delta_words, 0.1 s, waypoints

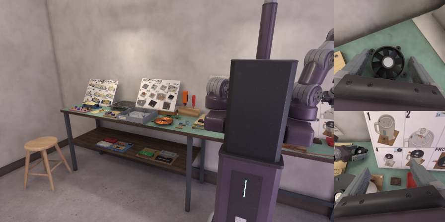R 963 325 1159, 16 70 69, 97 0 -23, 94. L 815 551 1425, 63 70 32, 45 0 -89, 94. Base. Camera 575, 0 29 96, 100 1 0

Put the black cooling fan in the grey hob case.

R right 0 L left 1 up 1 away 1 ccw 1 close 40 B500500500
